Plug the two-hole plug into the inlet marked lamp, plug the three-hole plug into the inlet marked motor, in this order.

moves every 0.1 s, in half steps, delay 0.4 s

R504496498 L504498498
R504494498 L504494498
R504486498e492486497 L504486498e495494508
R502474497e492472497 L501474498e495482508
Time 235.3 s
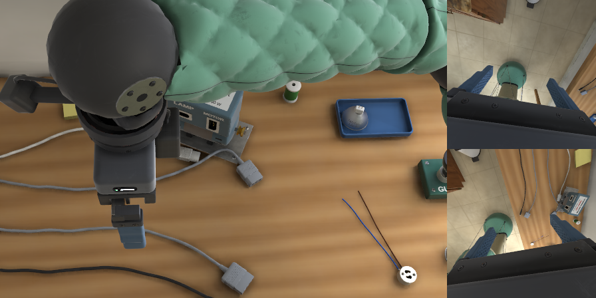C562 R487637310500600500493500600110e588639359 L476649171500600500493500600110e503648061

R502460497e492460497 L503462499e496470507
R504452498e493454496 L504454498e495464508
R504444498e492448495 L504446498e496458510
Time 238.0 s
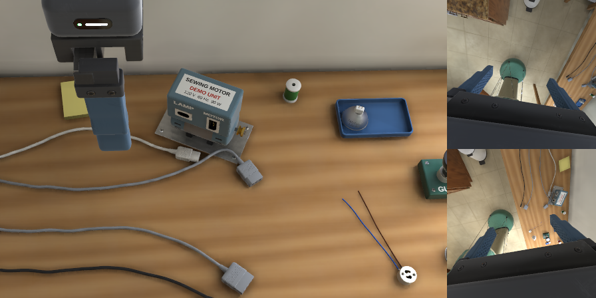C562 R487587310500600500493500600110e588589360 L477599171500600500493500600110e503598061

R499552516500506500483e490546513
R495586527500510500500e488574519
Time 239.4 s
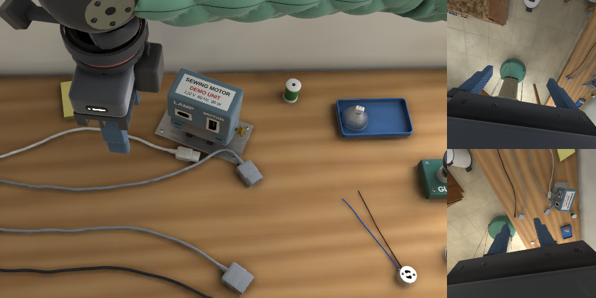C562 R483640329504600499511501599048e594625368 L476599171500600500493500600110e503598061

R500608554499506497500e503514499
R500610557500506496500e496512500 Le493506512
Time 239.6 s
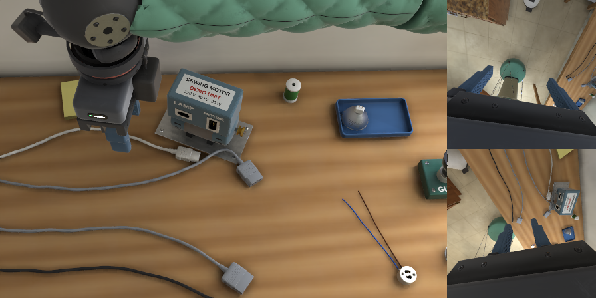C562 R482653334506600499515501599038e597630368 L476599171500600500493500600110e503598061

R500608557500504496500
R498612560500504496500
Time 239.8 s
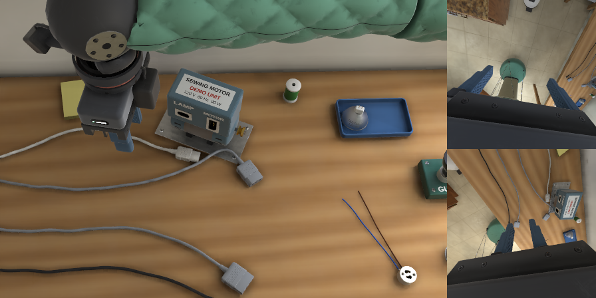C562 R481665340507600499517500598031e599633368 L476599171500600500493500600110e503598061

R503618560499504494500
R503604556499504494500
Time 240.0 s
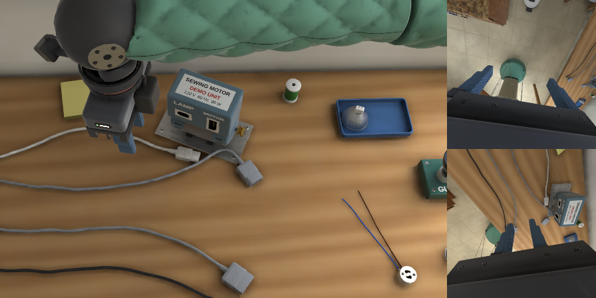C562 R481676345509600498519500598031e601635369 L476599171500600500493500600110e503599061

R504600554499504494500
R504582547500502496500
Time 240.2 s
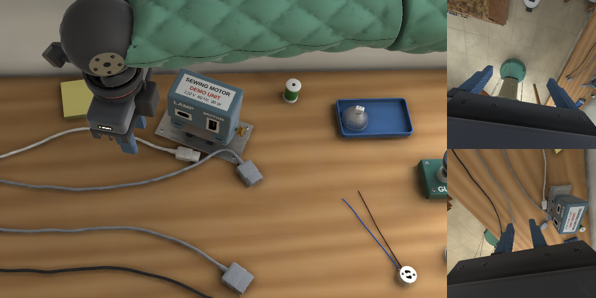C562 R481687351510599498521500598031e601637369 L476599171500600500493500600110e503599061

R503564537
R503532518501500498500
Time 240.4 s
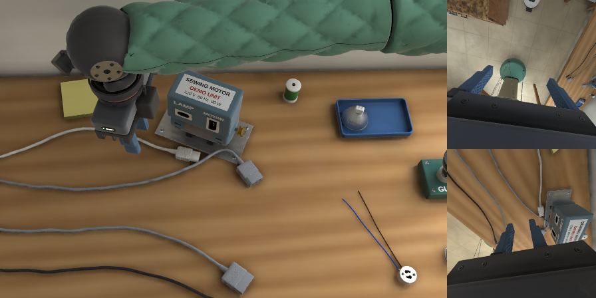C562 R481700358513599497522500597031e601637368 L476599171500600500493500600110e503599061

R502508504
hold
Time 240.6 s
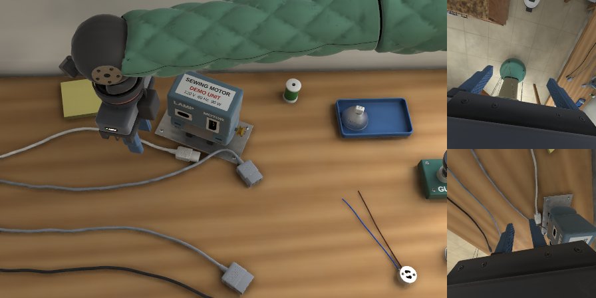C562 R481711363515599496524500597031e598635368 L476599171500600500493500600110e503599060

hold
hold
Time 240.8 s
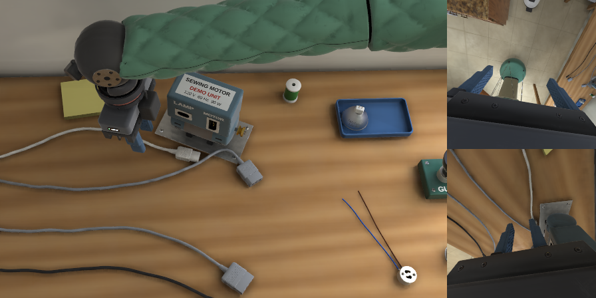C562 R481718368516599496524500597031e596633368 L476599171500600500493500600110e503599060

hold
R504494498
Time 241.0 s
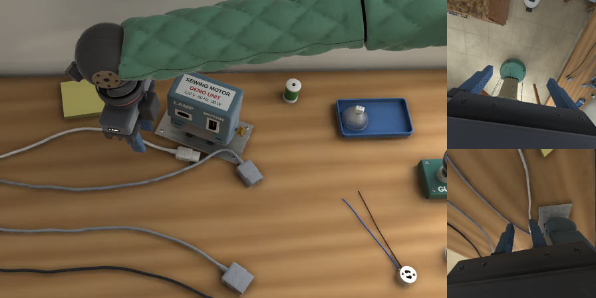C562 R481720369517598496524500597031e595633368 L476599171500600500493500600110e503599060

R507492497
hold
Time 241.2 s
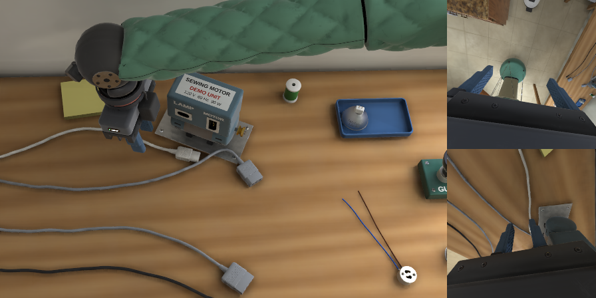C562 R481720368517599496524500597031e595633368 L476599171500600500493500600110e503599060

hold
hold
hold
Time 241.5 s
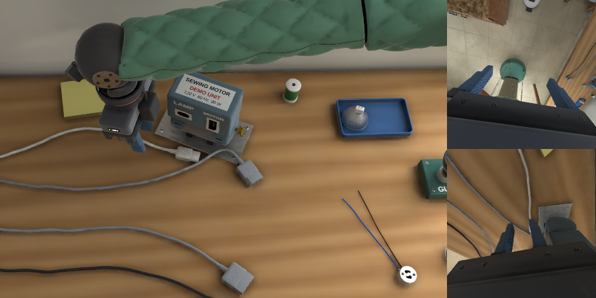C562 R481720368517598496524500597031e595633368 L476599171500600500493500600110e503599060

R507512504500500500495
R510530511500498500492
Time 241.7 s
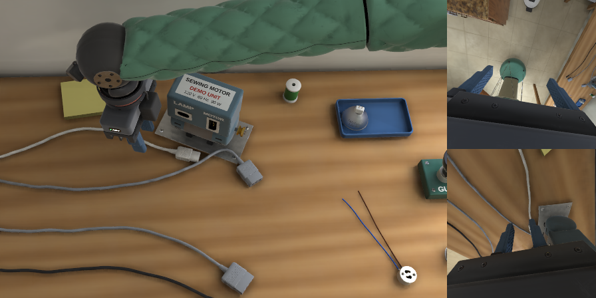C562 R481720368517599496524500597031e596633368 L476599171500600500493500600110e503599060

R511546516e470490495
R510550518e468494494 Le493508512
R509548515499498502500e468492494
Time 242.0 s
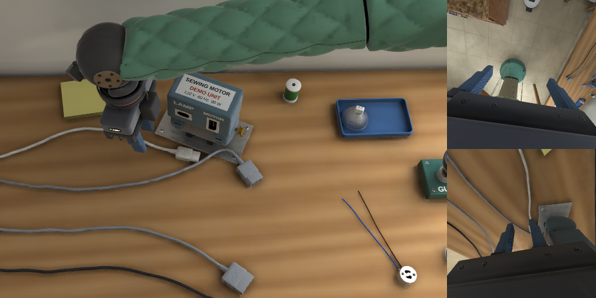C562 R481720368517599496524500597031e596633368 L476599171500600500493500600110e503599060

R509544512e466490493
R507536507e466496493
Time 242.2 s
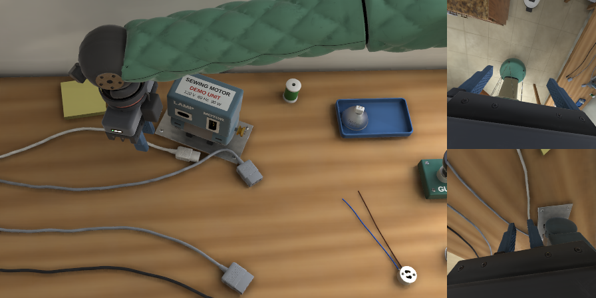C562 R482723370517598496524500597023e595633368 L476599171500600500493500600110e503599061

R504514500500500500500e470496495 Le493508512
R503502499e473494495 Le495498508
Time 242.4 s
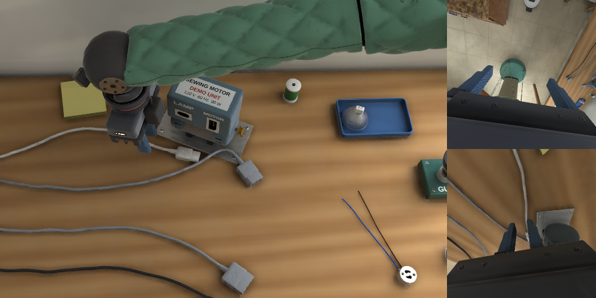C562 R482728371517598496523500597023e594634368 L476599171500600500493500600110e503599061

hold
hold
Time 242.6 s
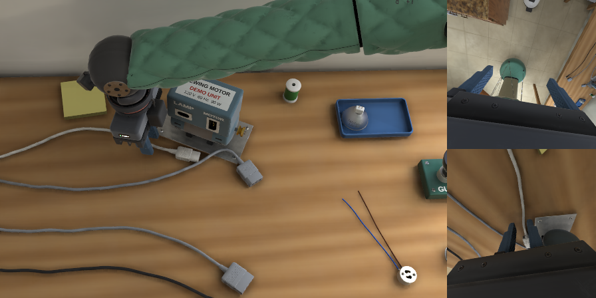C562 R483733373517599496522500597023e593633368 L476599171500600500493500600110e503599061

R502496497500500500477
hold
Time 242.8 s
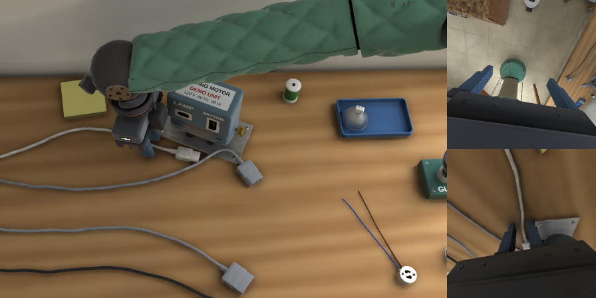C562 R483735374517599496522500597023e593634367 L476599171500600500493500600110e503599061

R503496499
hold
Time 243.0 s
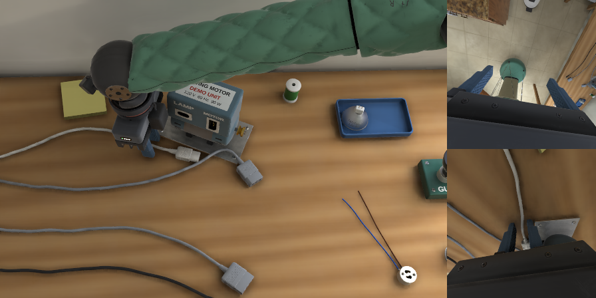C562 R483736374517598496523500597023e592633367 L476599171500600500493500600110e503598060

hold
hold
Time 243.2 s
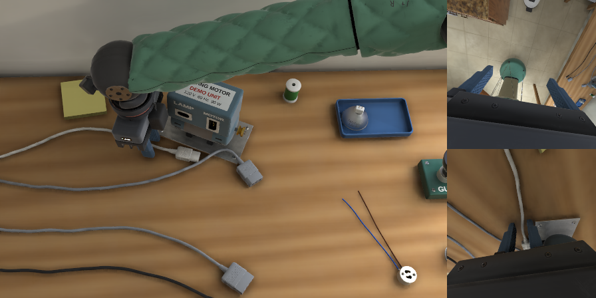C562 R483736374517598496523500597015e592634367 L476599171500600500493500600110e503599060

R492492495502500501500
R479488492
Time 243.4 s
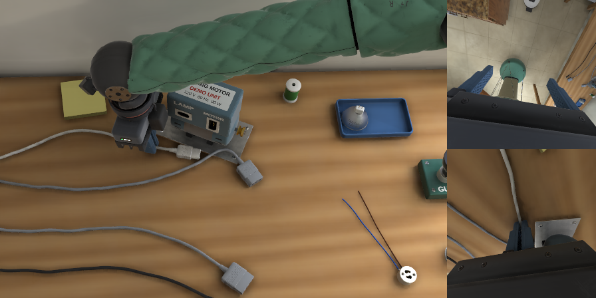C562 R483736374517598496523500597004e592634367 L476599171500600500493500600110e503598060

R462486488
R452488489e430494485 Le493506512
R446494488e423500480
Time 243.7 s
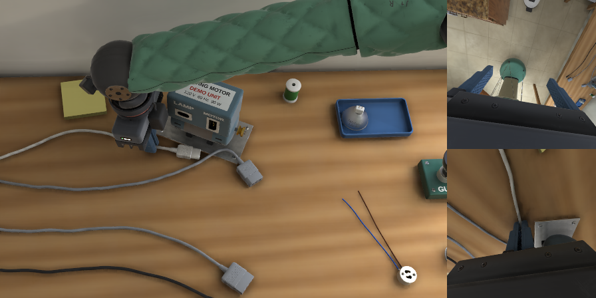C562 R483736374517598496523500597004e592634367 L476599171500600500493500600110e503598060

R450502490e425500477
R458500493e431500478
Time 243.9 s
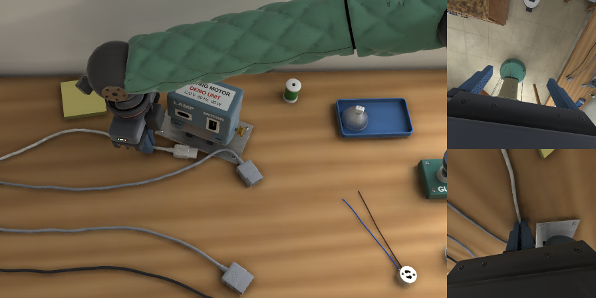C562 R481735373517599496523500597004e590633367 L477599171500600500493500600110e503598060

R473500495502500501516
R490500496
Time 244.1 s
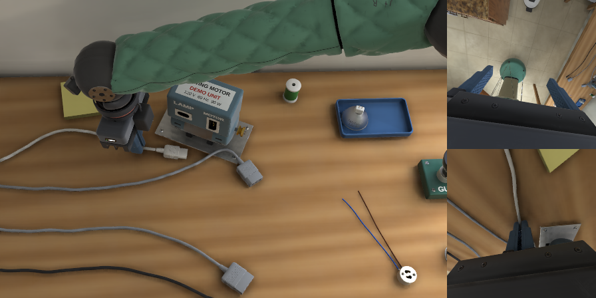C562 R476734372517599496523500597004e585632366 L476599171500600500493500600110e503599060

hold
L504496498
